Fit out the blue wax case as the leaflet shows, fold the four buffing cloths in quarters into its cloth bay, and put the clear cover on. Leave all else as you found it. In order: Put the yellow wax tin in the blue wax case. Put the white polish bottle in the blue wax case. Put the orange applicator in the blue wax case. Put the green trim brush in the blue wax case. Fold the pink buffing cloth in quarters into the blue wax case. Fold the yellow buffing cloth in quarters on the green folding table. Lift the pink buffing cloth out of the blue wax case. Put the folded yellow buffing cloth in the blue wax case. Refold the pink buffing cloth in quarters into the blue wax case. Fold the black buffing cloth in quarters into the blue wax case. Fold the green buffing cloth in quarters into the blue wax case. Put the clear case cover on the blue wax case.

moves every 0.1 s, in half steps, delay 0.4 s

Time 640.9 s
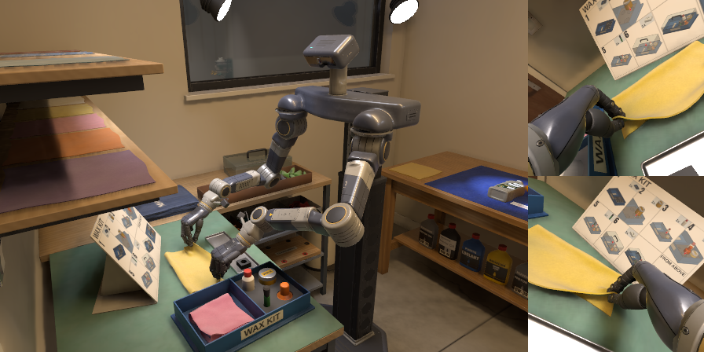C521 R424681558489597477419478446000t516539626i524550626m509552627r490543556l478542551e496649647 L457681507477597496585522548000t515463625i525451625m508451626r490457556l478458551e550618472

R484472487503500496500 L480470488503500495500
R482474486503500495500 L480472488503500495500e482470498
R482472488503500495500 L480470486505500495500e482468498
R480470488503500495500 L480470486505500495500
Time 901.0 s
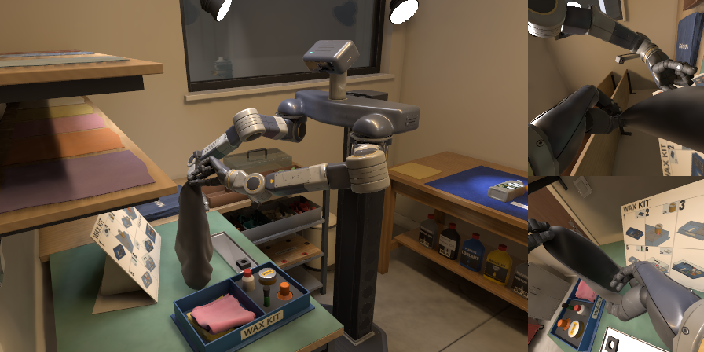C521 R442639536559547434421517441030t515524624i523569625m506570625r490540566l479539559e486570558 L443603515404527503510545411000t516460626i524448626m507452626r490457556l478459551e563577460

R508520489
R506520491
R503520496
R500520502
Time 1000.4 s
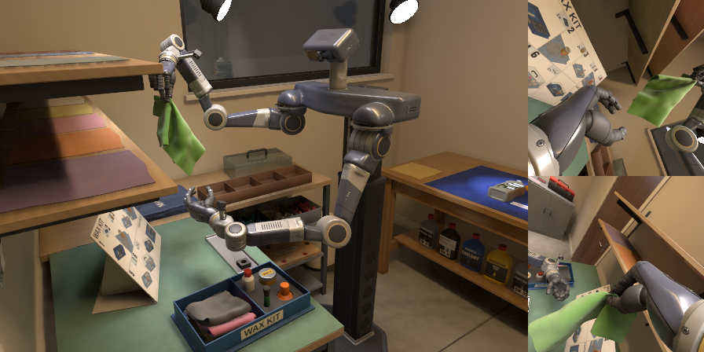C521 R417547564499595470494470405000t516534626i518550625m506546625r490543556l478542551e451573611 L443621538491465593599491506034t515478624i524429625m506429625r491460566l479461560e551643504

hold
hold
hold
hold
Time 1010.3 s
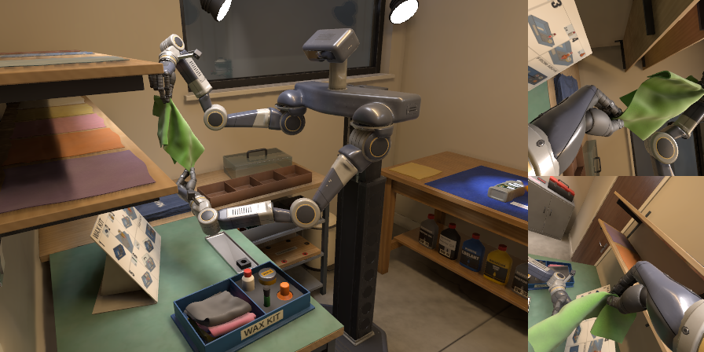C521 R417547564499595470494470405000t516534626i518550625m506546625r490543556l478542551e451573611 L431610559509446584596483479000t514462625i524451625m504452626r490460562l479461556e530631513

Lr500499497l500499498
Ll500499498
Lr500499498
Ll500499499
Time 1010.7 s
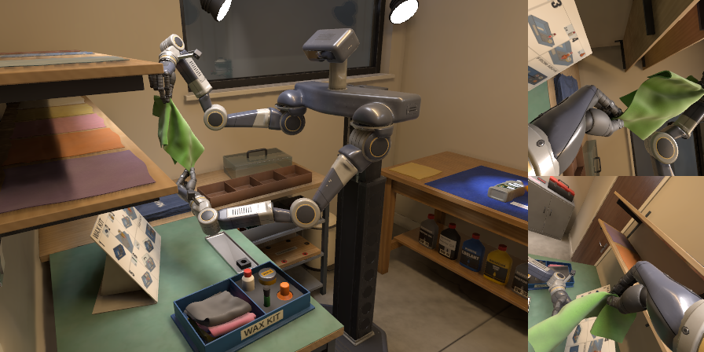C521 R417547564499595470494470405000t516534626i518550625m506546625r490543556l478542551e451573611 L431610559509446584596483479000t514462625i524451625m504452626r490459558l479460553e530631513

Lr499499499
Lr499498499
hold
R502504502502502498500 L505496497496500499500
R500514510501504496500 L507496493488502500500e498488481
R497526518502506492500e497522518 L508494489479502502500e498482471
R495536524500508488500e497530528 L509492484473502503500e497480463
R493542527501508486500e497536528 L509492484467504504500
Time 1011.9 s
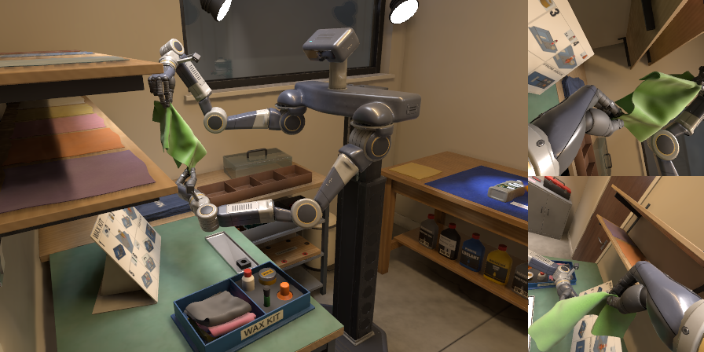C521 R415554568504596471487472405000t516534626i518550625m506546625r490543556l478542551e450580616 L432610556511461592596480480000t514462625i524451625m504452626r490457556l478458551e530627505

R498546520501510486500e505534538 L511492484467504502500
R501546516501510486500e508536534 L509492485467504502500
R503546515501510486500e509536534 L509492484465504501500
R504548513503510486500e511534535 L511490484465504501500
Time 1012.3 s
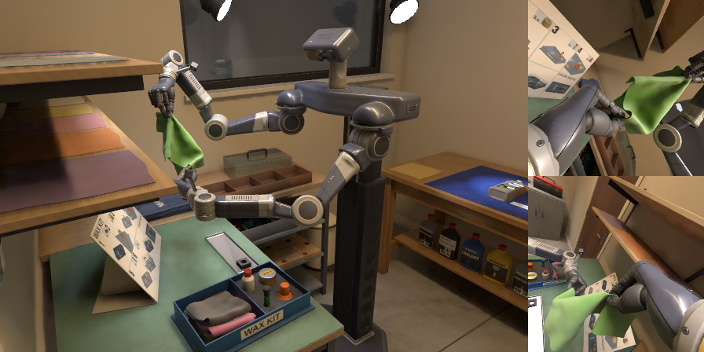C521 R414564573511595472478475406000t516534626i518550625m506546625r490543556l478542551e450588623 L433610553514486598596477483000t514462625i524451625m504452626r490457556l478458551e530621497

R504550509503510486500e514534533 L511490484467504502500
R507550507501512486500i501486494e514534531 L509492485467504502500
R509550506501512486500e516534532 L509492485469504504500
R509550504501510486500e517532530 L509492487469504504500
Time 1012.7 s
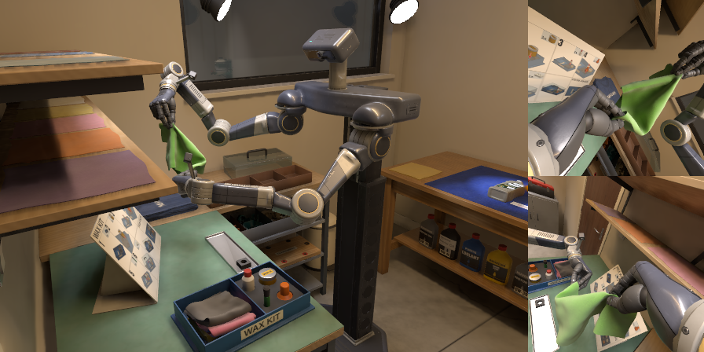C521 R413575577519594471468478408000t516534626i518550625m506546625r490543556l478542551e452596631 L435610550517511598595474486000t514462625i524451625m504452626r490457556l478458551e529613491

R509552504501510486500e519532528 L511492488469504504500
R512552502501510486500e520534522 L511492488471506504500
R512550502501510486500 L509494487471506504500
R512550500500510488500 L509494487473504505500
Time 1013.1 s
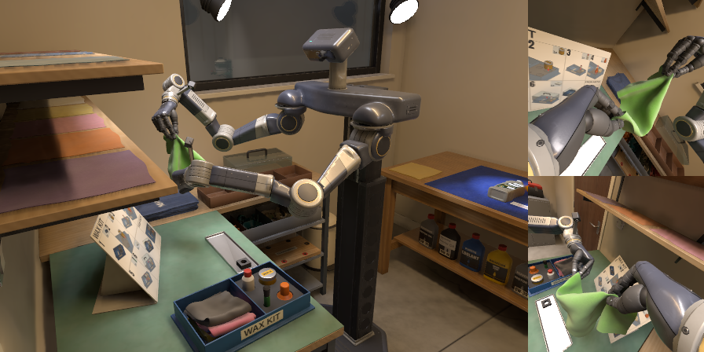C521 R415586579527592470458484411000t517534626i523548625m506546625r490543556l478542551e456603638 L436609546519535592596472490000t514462625i524451625m504452626r490457556l478458551e527605487

R513550498502510488500 L508492489473504505500
R513552498502508488500 L508492489472506507500
R515552499502508488500 L510494490470508506500
R515550499500508488500 L511494488468508508500
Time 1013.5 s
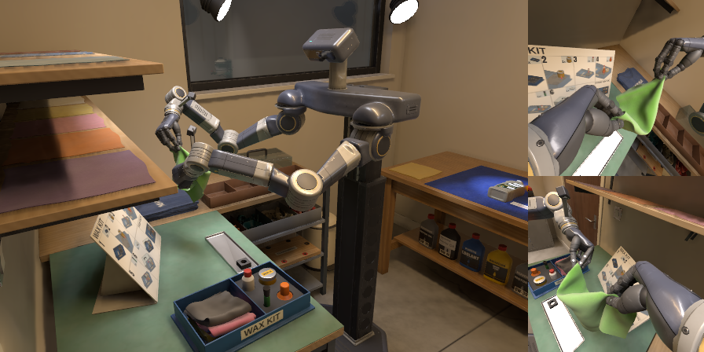C521 R417599579535588468449489415000t517534626i523548625m506546625r490543556l478542551e460612641 L438609543521557579596474493000t514462625i524451625m504452626r490457556l478458551e526597485

R513548496500508490500 L508490489467508510500
R513546494502508490500 L509490487469508510500
R514542493502508490500 L510490490470508508500
R514536493502506492500 L511490488469508510500
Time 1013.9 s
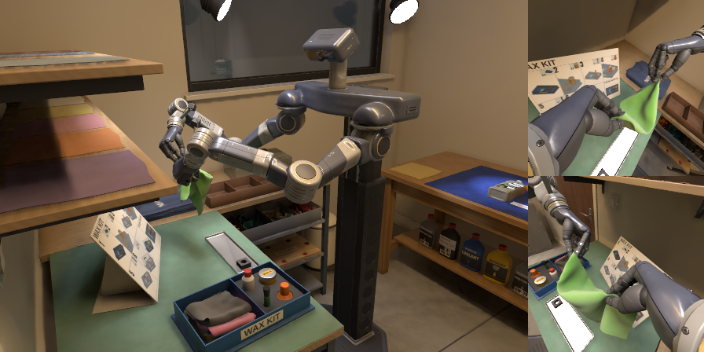C521 R419609579540585467444495418000t517534626i523548625m506546625r490543556l478542551e465620641 L439608540522572566597476494000t514462625i524451625m504452626r490457556l478458551e525590484

R514532493501504494500e516518501 L510490490469510510500
R514530491501504496500e516518501 L511488488469510510500
R513528488501504496500e515518497 L510488490469510510500
R513528484e513518494 L508490489469510510500
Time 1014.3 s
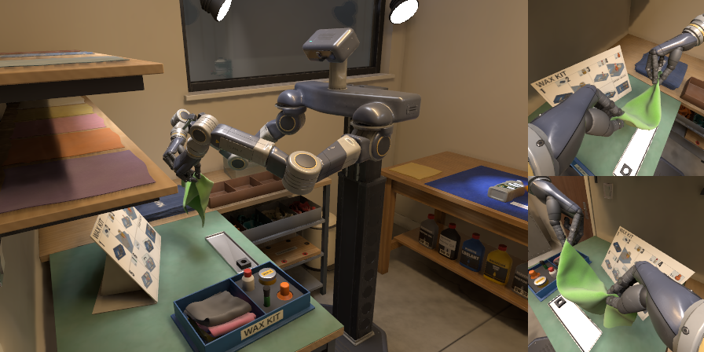C521 R421619578545582465439500421000t517534626i523548625m506546625r490543556l478542551e470626641 L440607537519587546598482493000t514462625i524451625m504453626r490457556l478458551e525584483

R516526483500502498500 L508488489471510513500e502472498
R516526481 L510486490471510513500e505470497
R516526479 L511486488471510511500
R519524477 L510488490471510511500
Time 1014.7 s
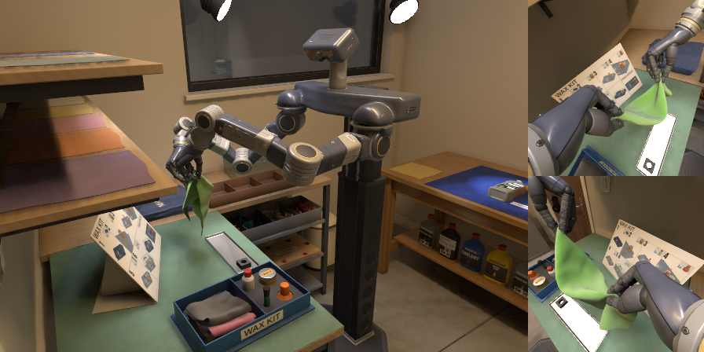C521 R424627575547581464436503423000t517534626i523548625m506546625r490543556l478542551e473630640 L441605533514597520599488489000t514462625i524451625m504453626r490457556l478458551e525578483

R519524477 L510488490469510512500
R517522475 L511486488469510512500
R518520473500498502500 L511486488471512513500
R520520471 L509486487471512511500
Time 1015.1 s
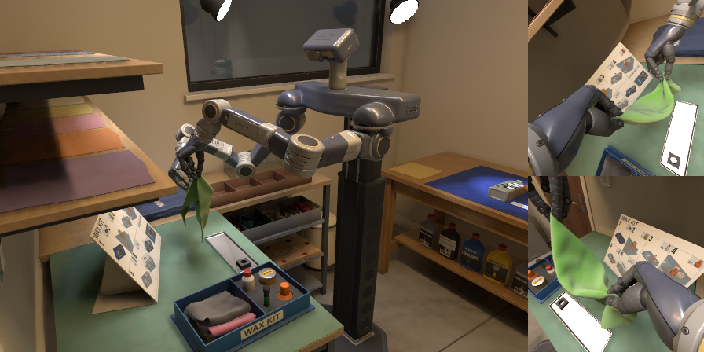C521 R427632571547580464436503423000t517534626i523548625m506546625r490543556l478542551e477634639 L442603530507600500598493484000t514462625i524451625m504453626r490457556l478458551e526572482

R520518469500498502500 L509488487471510511500e506474499
R518518469 L510486490471510513500
R521516467499498504500 L510486490469510512500
R521514465 L511488488469510510500
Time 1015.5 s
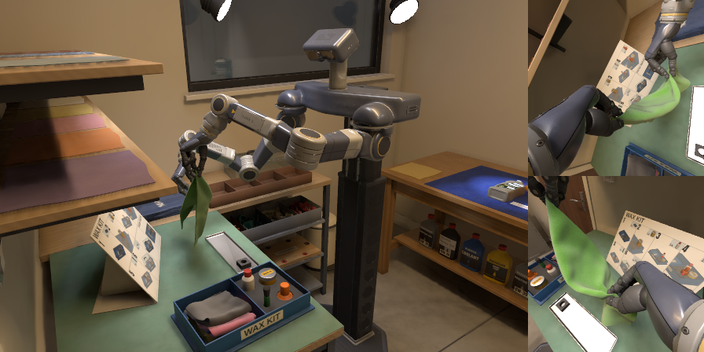C521 R430638566547581464436503423000t517534626i523548625m506546625r490543556l478542551e479638636 L443600527497597478597498477000t514462625i524451625m504453626r490457556l478458551e528568482

R519512465 L509488487471510511500
R520512463500500502500 L509486485471510513500
R522510462 L509486487471510513500
R519506467 L508488489474510509500
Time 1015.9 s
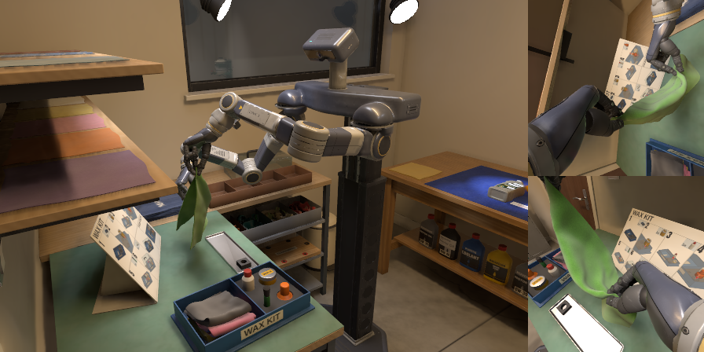C521 R434642558546581464438501422000t517534626i523548625m506546625r490543556l478542551e482640634 L444597524485588454595500469000t514462625i524451625m504453626r490457556l478458551e529562481

R515504474 L508490491480506506500
R509502485 L507494493489504504500
R505500495
hold
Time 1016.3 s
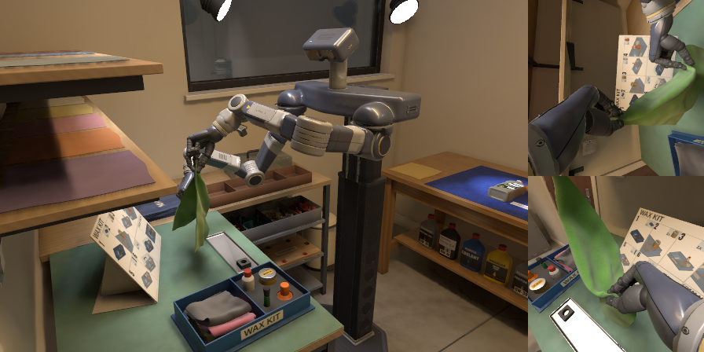C521 R438644550545582464438501422000t517534626i523548625m506546625r490543556l478542551e483641631 L445594520474575439592500462000t514462625i524451625m504453626r490457556l478458551e531559480

hold
hold
hold
hold
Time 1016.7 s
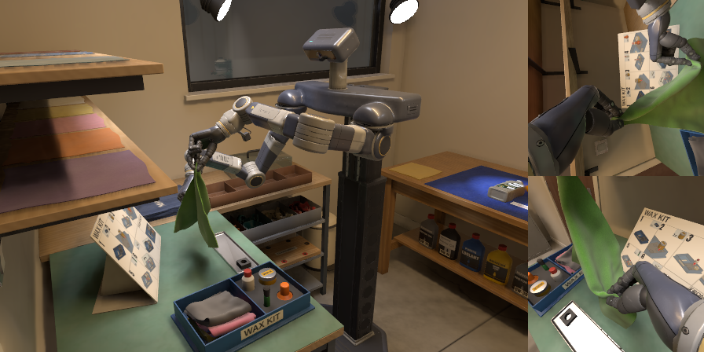C521 R439645548545582464438501422000t517534626i523548625m506546625r490543556l478542551e484642630 L445593519472571435592500460000t514462625i524451625m504453626r490457556l478458551e532558480

hold
Rt500521492i499495498m500497497r500499502l500499501
Rt499502497i501511501m501514500r500497504l501498505
Rt498487499i501521501m501524502r500498508
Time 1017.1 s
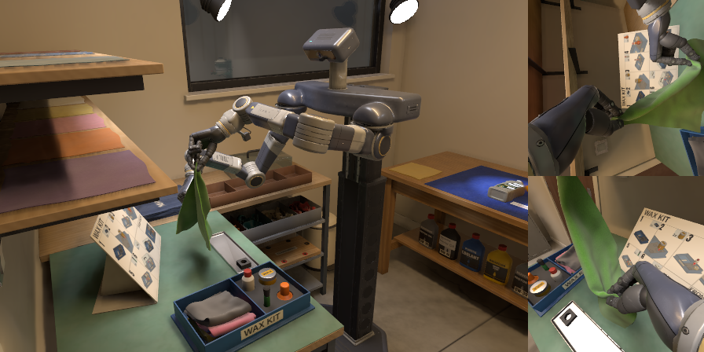C521 R439645548545582464438500422000t517534626i523548625m506546625r490543556l478542551e484642630 L445593519472571436592500460000t514462625i524451625m504453626r490457556l478458551e532558480

Rt498482500i500521500m500527501r500499505l501499507
Rt498483500i499518499m500518499r500500503
Rt499493500m500507499r500500502
Rr500500502
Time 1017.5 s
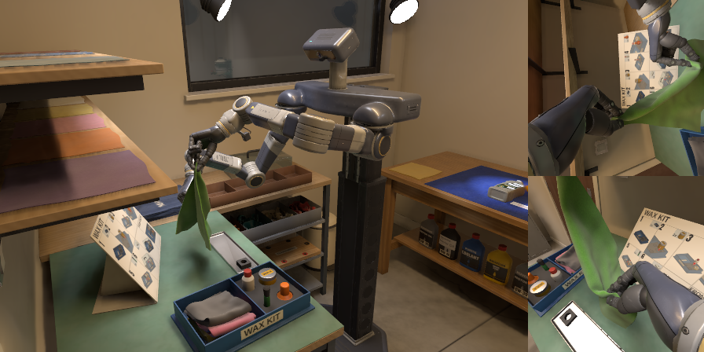C521 R439645548545582464438500422002t517536624i524553626m506553625r490541559l479540553e484642630 L445593519472571436592500460000t514462625i524451625m504453626r490457556l478458551e532558480

Ri500501500m500499500r500500502
Rr500500502
hold
hold
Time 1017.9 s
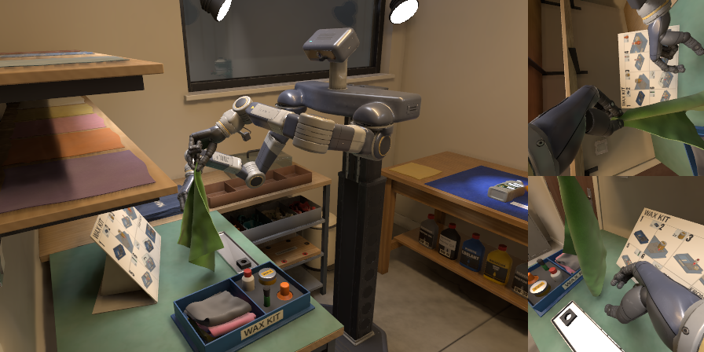C521 R439645548545582464438500422041t515519624i523574625m507575625r490540564l479540559e484642630 L445593519472571436592500460000t514462625i524451625m504453626r490457556l478458551e532558480

R498498508496502497500
R493498517493504493500
R484500529490508488500
R480500537487510485500
